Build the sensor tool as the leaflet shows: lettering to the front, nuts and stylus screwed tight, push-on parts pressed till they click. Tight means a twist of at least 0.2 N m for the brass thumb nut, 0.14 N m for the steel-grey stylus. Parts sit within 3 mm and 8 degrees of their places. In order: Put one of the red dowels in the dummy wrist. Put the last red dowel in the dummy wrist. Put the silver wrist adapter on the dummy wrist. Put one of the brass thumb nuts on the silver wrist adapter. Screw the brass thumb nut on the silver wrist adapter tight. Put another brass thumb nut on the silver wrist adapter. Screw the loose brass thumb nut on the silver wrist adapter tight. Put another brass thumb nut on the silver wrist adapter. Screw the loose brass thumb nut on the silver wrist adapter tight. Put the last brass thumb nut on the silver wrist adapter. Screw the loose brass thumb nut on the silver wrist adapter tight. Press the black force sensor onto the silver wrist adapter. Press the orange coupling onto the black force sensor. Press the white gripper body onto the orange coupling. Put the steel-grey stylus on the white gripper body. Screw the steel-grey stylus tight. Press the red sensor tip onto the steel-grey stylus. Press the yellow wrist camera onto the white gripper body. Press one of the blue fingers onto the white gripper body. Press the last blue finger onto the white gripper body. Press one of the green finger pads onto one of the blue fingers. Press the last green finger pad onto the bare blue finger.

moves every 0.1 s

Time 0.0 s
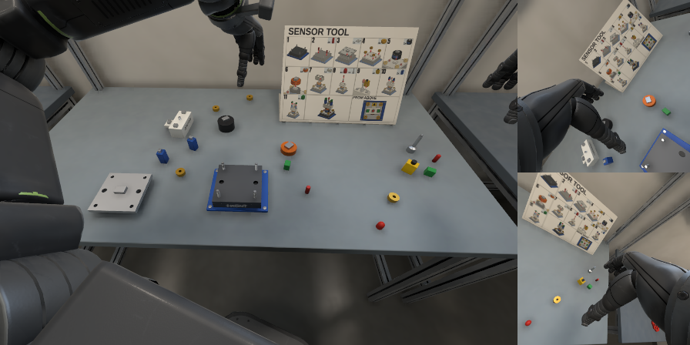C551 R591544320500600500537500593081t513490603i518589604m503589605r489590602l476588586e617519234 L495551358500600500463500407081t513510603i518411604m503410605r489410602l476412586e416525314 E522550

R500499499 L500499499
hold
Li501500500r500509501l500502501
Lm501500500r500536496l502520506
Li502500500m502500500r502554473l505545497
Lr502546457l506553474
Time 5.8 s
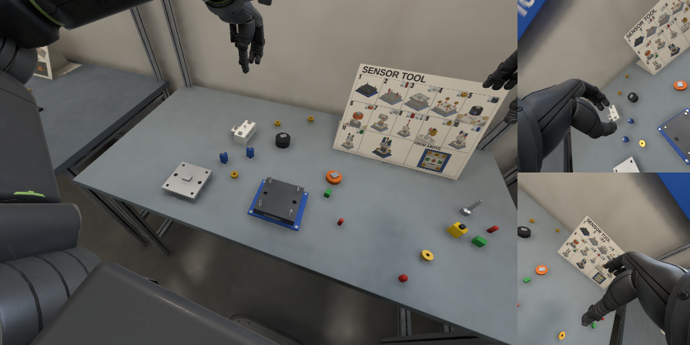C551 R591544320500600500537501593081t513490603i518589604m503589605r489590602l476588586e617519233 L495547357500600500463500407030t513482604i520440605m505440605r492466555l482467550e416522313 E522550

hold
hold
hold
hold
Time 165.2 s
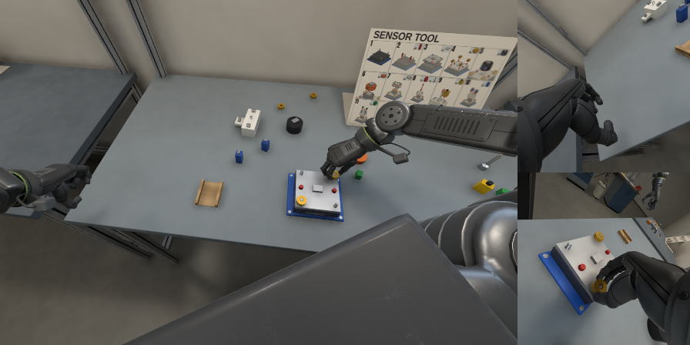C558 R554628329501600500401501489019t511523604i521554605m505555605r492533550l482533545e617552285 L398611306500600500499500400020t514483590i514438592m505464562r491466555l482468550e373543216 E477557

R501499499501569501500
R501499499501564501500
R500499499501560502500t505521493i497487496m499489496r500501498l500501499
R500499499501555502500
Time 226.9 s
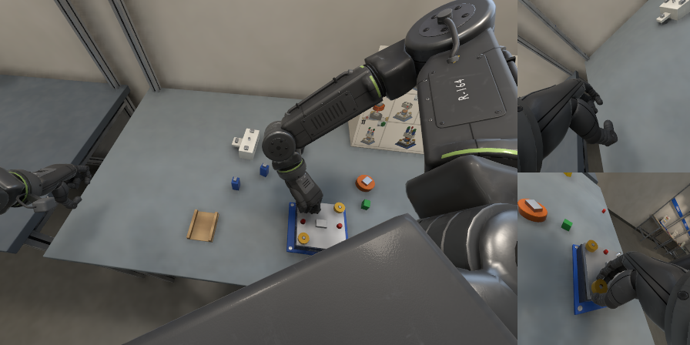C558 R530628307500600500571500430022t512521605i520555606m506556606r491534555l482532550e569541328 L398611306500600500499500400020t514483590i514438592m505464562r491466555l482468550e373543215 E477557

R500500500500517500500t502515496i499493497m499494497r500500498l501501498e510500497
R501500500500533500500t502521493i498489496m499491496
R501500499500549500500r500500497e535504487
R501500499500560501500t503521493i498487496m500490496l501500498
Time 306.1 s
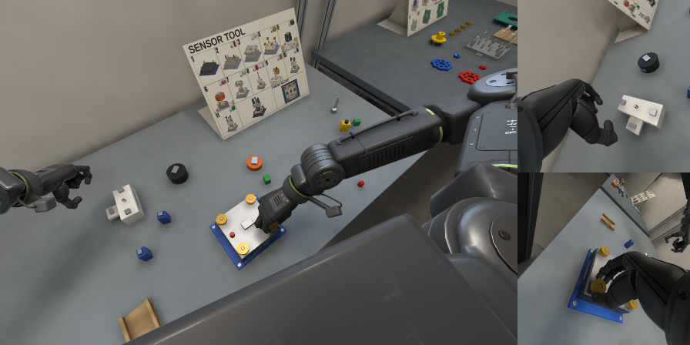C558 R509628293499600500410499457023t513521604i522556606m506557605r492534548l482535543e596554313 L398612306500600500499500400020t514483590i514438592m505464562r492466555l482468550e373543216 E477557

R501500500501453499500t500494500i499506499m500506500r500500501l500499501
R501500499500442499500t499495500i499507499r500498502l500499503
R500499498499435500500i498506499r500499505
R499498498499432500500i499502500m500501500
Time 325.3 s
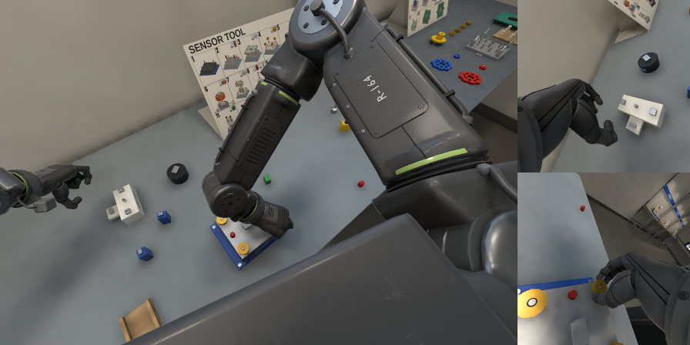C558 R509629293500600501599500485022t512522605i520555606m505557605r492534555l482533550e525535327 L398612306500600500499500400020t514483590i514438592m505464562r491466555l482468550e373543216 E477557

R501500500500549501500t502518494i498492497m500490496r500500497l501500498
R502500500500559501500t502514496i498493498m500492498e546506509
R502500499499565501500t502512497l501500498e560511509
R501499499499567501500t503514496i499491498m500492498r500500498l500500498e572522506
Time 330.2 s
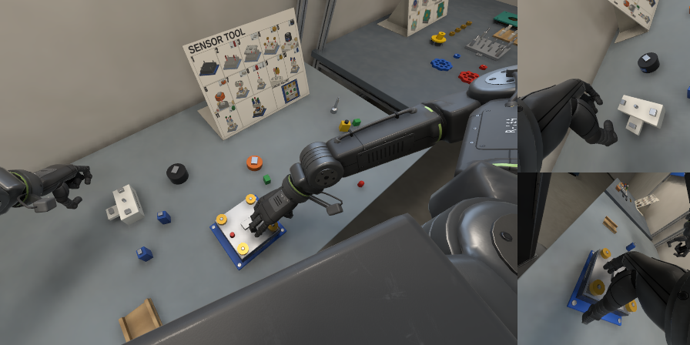C558 R509627292500600501411500454081t513491604i518587605m504588606r489578604l477571592e596554313 L398612306500600500499500400020t514483590i514438592m505464562r492466555l482468550e373542216 E477557

Rr500515498l499524496
Rr500508498l500509496
R500499498500493500500t500509501i500494501m500495500r500495499l500486503
R500499498499481499500t500515501i500488501m500489500r500489500l500492504
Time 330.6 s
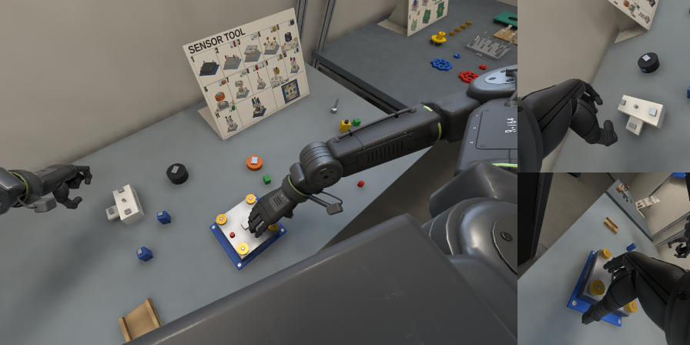C558 R509627292500600501412500453081t513491604i518587605m504589606r490588602l476583588e596554313 L398612306500600500499500400020t514483590i514438592m505464562r492466555l482468550e373542216 E477557

R500500498499466499500t500515501i500487501m500489500r500488500
R500500499499453499500t500512500i500489500m500489500r500488500l501496501
R500500500499445500500t500512500i500490500m500489500r500488500l501491501
R500499500499441501500t500506500i500490500m500488500r500488500l500489500
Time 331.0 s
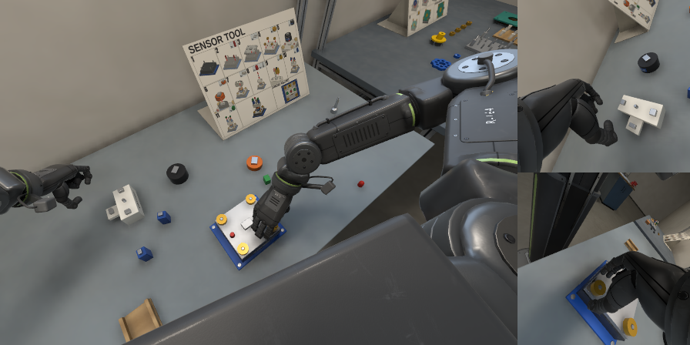C558 R509628292501600500439501421053t513508605i518572606m504575606r490572602l477570593e587552320 L398612306500600500499500400020t514483590i514438592m505464562r491466555l482468550e373542216 E477557

R500498499499440501500t500505500i500491500m500488500r500495500e449500525
R500498499499440500500t500503500i500495500m500495500r500495500
R500499499500444500500i500497500m500496500l500502499
R500499500500453500500t500503500l500501500
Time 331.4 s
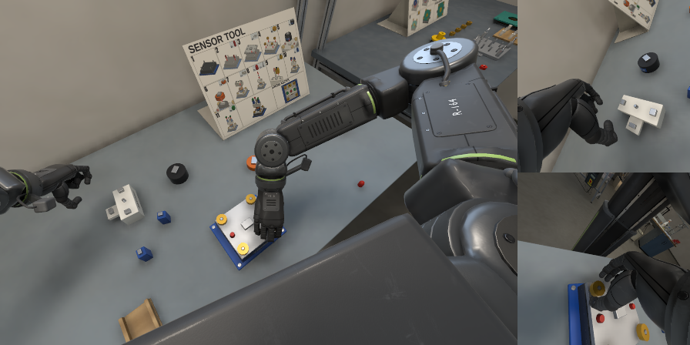C558 R509627292500600500498500400038t513514605i518564606m504565606r490564602l477565592e572552327 L398612306500600500499500400020t514483590i514438592m505464562r492466555l482468550e373542216 E477557

R500501500500466500500t500504499i500496499m500497499r500499500
R501504500500480500500t500502500i500499500m500499500
R501506499
hold
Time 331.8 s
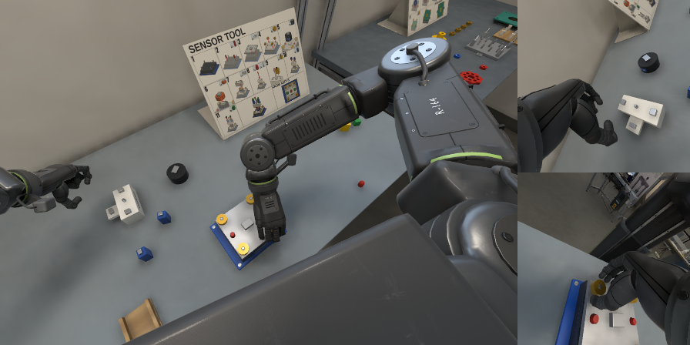C558 R509628292500600499528499404034t513516605i518562606m504563606r490563602l477565592e564553329 L398612305500600500499500400020t514483590i514438592m505464562r492466555l482468550e373542216 E477557

R501502499i500501500
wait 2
Rt500505500i500494500m500494500r500495500l500495500
hold
Rt500505500i500494500m500494500r500495500
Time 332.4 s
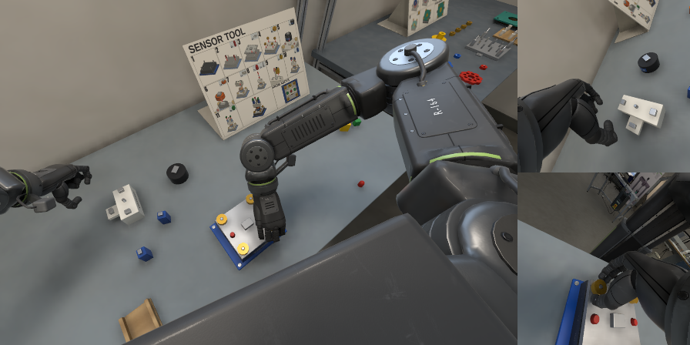C558 R509629292500600499529499404027t513519605i518559606m504559606r490560602l477562592e564554329 L398612306500600500499500400020t514483590i514438592m505464562r492466555l482468550e373542216 E477557

Rt500505500i500493500m500494500r500495500l500495500
Rt499500500i500494500m500494500r500495500l500495500
R501500499500502500500i500499500m500494500r500495500l500495500
R501500500500510500500t501514496i499492497m500496498r500493500l500493500e507498498
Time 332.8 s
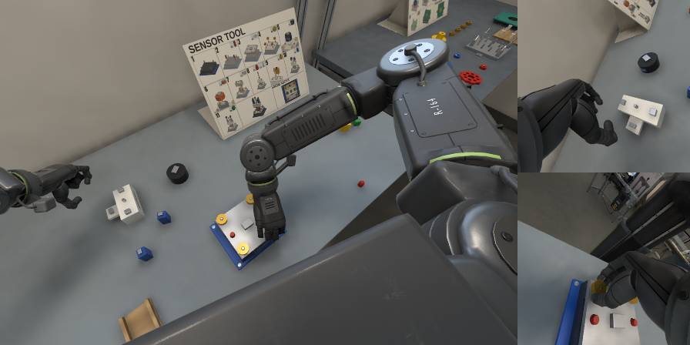C558 R509629292500600499528499404023t512519605i518555606m504554606r490554602l477556592e564554329 L398612306500600500499500400020t514483590i514438592m505464562r492466555l482468550e373542216 E477557

R501500501500520500500t503529489i499485494m500494496 Le500501501
R501500503501527500500t504533486i499482493m500492495
R500500503501531500500
R500499502500533500500i498481493m500489495l500499500e527497491
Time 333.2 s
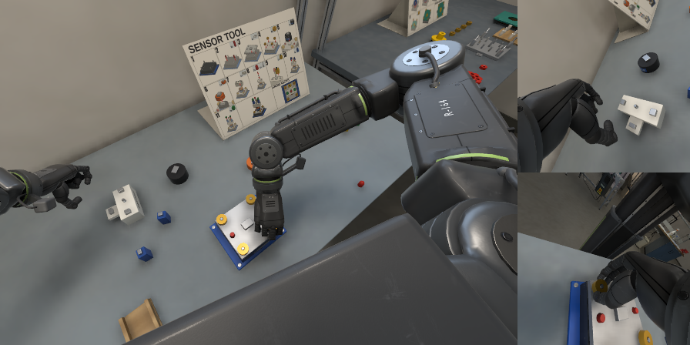C558 R509629293500600500505500400019t511525604i519555606m503556606r490549602l477551592e570554327 L398612306500600500499500400020t514483590i514438592m505464562r492466555l482468550e373543215 E477557

R500499501500533500500t506531486i498479492m501487495
R499499501500533500500t507531485i498477491
R499499501500532500500m501486495
R499499501500524501500
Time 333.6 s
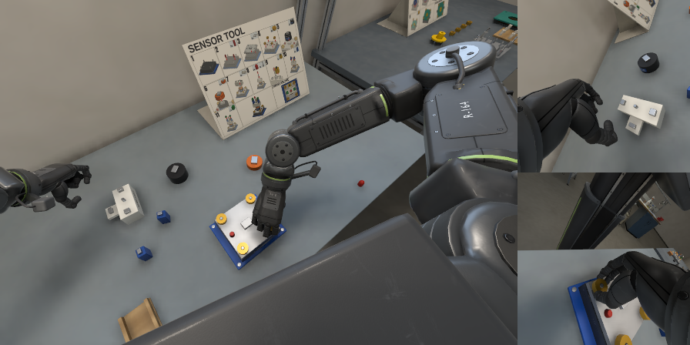C558 R509628293501600499470500405018t510526603i520556606m504557606r490549602l476550592e578553324 L398611306500600500499500400020t514483590i514438592m505464562r492466555l482468550e373542216 E477557

hold
hold
Rt510530486m501485494
hold
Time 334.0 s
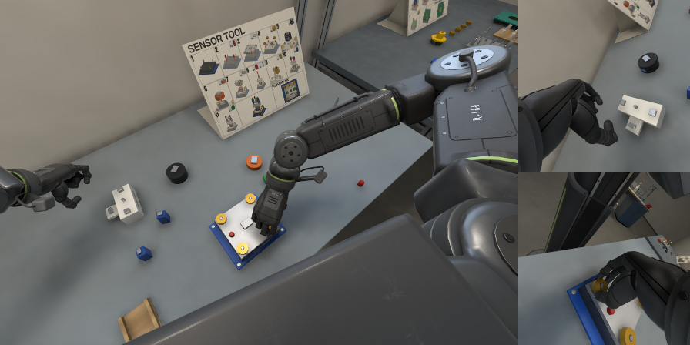C557 R509628293500600499459499409018t510526603i521555606m504556606r490549602l476550592e582553323 L398611306500600500499500400020t514483590i514438592m505464562r492466555l482468550e373542216 E477557

hold
R499499501501507500500
R500499502501514500500t510531485i496477490
R500499502501520500500
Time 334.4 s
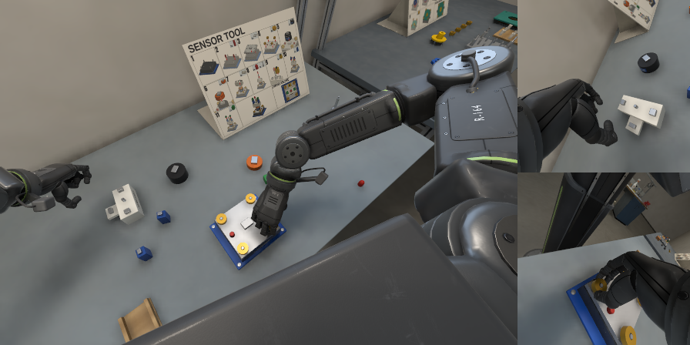C557 R509628293500600499454499411018t511526603i522555606m504556606r490549602l476550592e583553322 L398611306500600500499500400020t514483590i514438592m505464562r492466555l482468550e373542216 E477557

R500500501501522500500
R500499501500517500500t510530485i493476489m499485493
hold
Rt512530485
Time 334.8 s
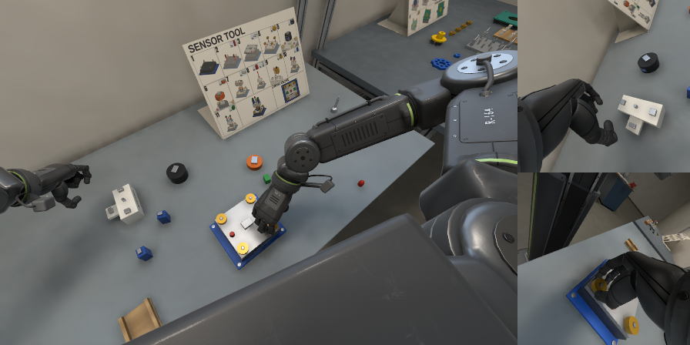C557 R509628293500600499439499421017t510526603i523555605m504556606r490549602l476550592e587553320 L398611306500600500499500400020t514483590i514438592m505464562r492466555l482468550e373542216 E477557

hold
hold
R499499501501501500500t510523491i494479492m501490496
Rt503509498i497493498m501497499
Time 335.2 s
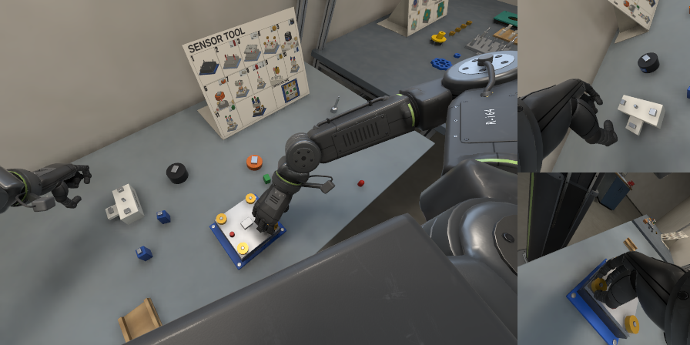C557 R509628293500600499437499422017t511526603i522555606m502555605r490549602l476550592e587553320 L398611306500600500499500400020t514483590i514438592m505464562r491466555l482468550e373542216 E477557

R500500499t499500500i501500500m500501500r500501500l500501500
R500500497501500500500t499499500i502500500m500502500r500502500l500502500
R500500496t500499500i501501500m500502500r500503500l500503500
R501500496500499500500t501498500i500502500m500502500r500503500l500503500
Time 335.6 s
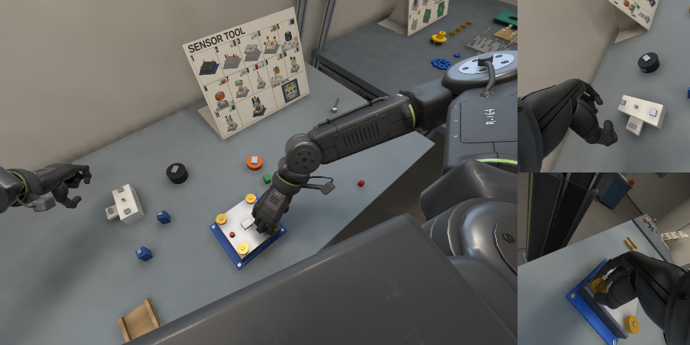C558 R509628292500600500437500422022t510523604i522557606m502557605r490550602l476552592e587553319 L398611306500600500499500400020t514483590i514438592m505464562r492466555l482468550e373542215 E477557

Rt501495500i500505500m500505500r500507500l500507500
R501500498500499500500t502492500i498505500m501505500r500511500l501509500
Rt503493500i497503499m501503500r500509500l500509500
Rt502497500i496501499r500507500l500507500
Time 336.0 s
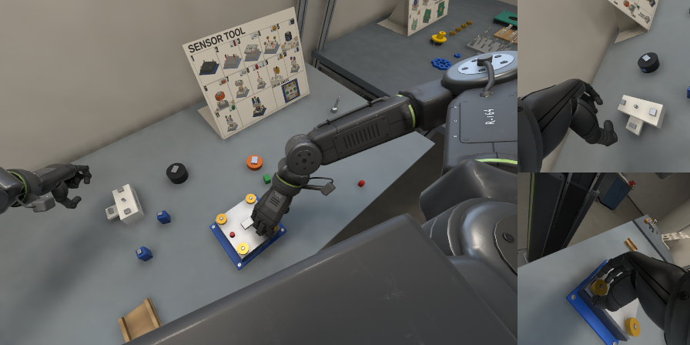C558 R509628292500600500438500422033t511516604i521562606m503562605r490560602l477561592e587553319 L398611306500600500499500400020t514483590i514438592m505464562r492466555l482468550e373542215 E477557

Rr500503500
hold
R501498499t500499500i499502500m500501500r500502500l500502500
R500490499r500501500
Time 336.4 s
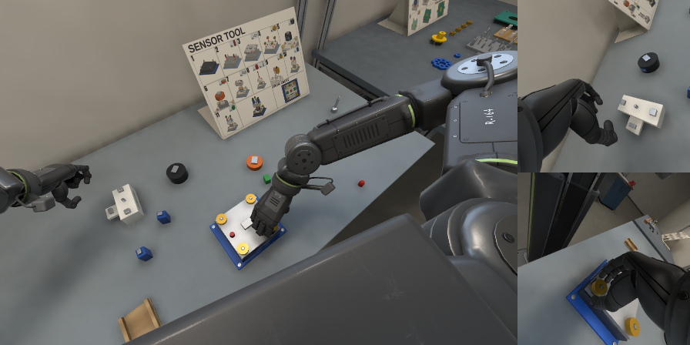C558 R509628292500600500438500422034t512516604i518562605m503562605r490563602l476565592e587553319 L398611306500600500499500400020t514483590i514438592m505464562r492466555l482468550e373542215 E477557

R498481500500502500500e503490499
R487478507500508500500e496488503
R474479516500515500500e488488508
R459485526500524500500e476490514
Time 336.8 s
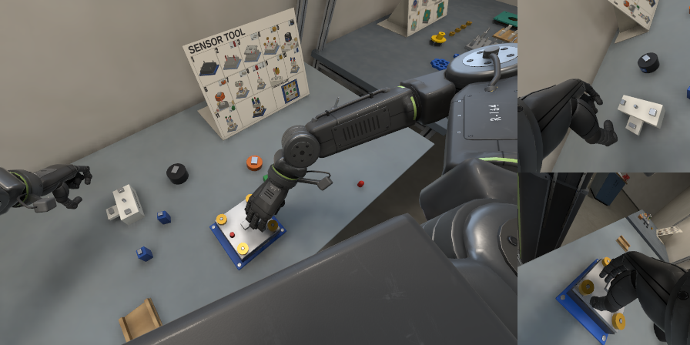C558 R504623295501600499431500428036t512515604i518564605m503563606r489564602l476566592e586551320 L398612306500600500499500400020t514483590i514438592m505464562r492466555l482468550e373543216 E477557

R447488533500531500500e467490519
R440492537501535501500
R437494538501537501500
R436495538501537501500
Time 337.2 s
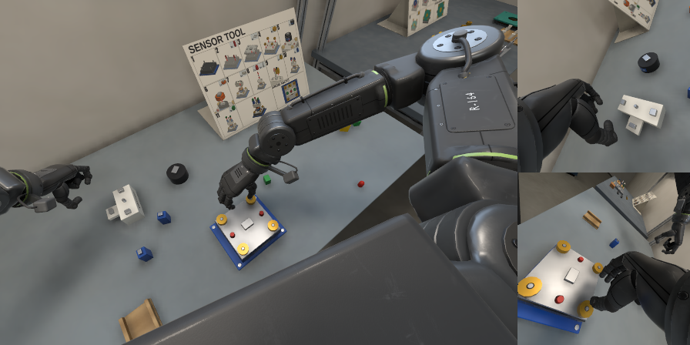C558 R486620306501600500409501458036t512515604i518564605m503563606r490564602l476566592e575548326 L398612306500600500499500400020t514483590i514438592m505464562r492466555l482468550e373543215 E477557

R436496539501538502500
R436497539501538502500
R436499539501538502500
R435500539501538502500e446516507
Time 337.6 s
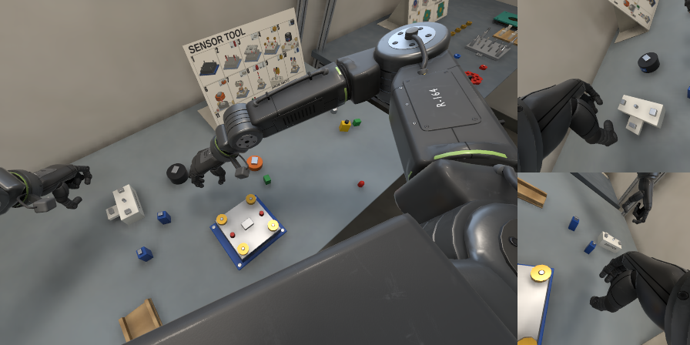C558 R469620317501600499400501491036t512515604i518564605m503563606r490564602l476566592e560548330 L398612305500600500499500400020t514483590i514438592m505464562r492466555l482468550e373543215 E477557

R435502540501539501500e443517504
R436503540501538501500e440519500
R438506538501537501500e439520496
R447509532502532502500e445520493
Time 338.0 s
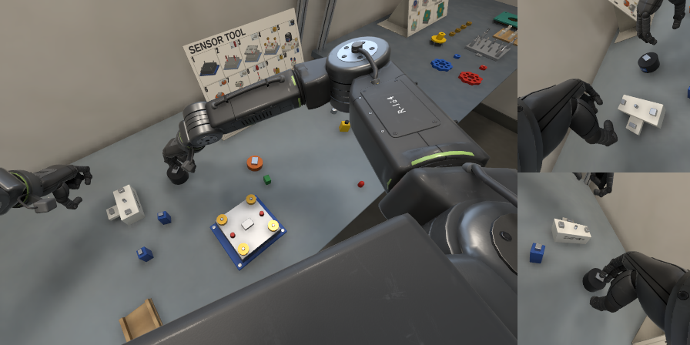C558 R446622331501600498407502536036t512515604i518564605m503563606r490564602l476566592e542554331 L398612305500600500499500400020t514483590i514438592m505464562r492466555l482468550e373543215 E477557

R458511525502526502500
R475509516502517501500
hold
hold
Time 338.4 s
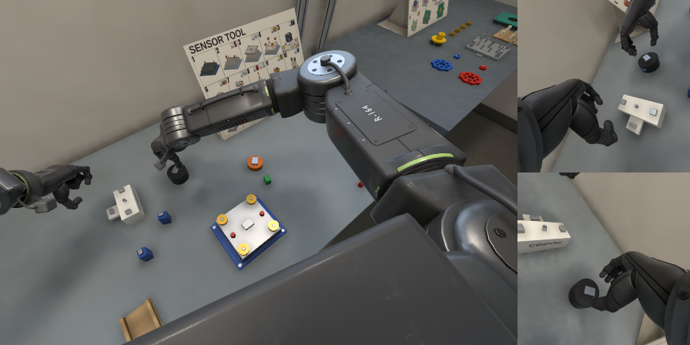C558 R438624336501600499415501552036t512515604i518564605m503563606r490564602l476566592e530558329 L398612305500600500499500400020t514483590i514438592m505464562r492466555l482468550e374543215 E477557

R500500501
hold
hold
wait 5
R502499500
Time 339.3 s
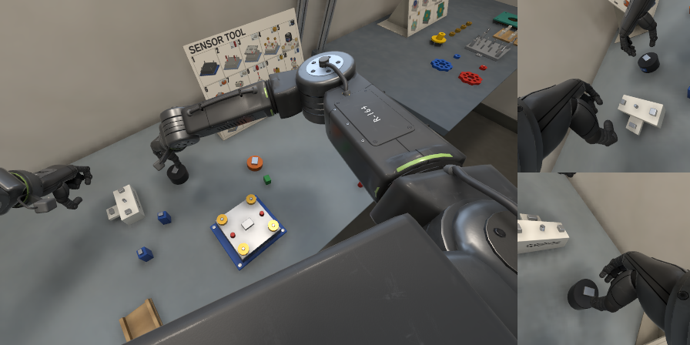C558 R437624337500600500415500553036t512515604i518564605m503563606r490564602l476566592e530558328 L398612305500600500499500400020t514483590i514438592m505464562r491466555l482468550e373543215 E477557

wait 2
Rt500500501i500501501m500501500
R502500499t500494501i501507501m501505500r500495498l501499500
Rt500485501i501515501m501513501r500483489l503487497
Rt500479499i502522499m502521500r502470470l505471485
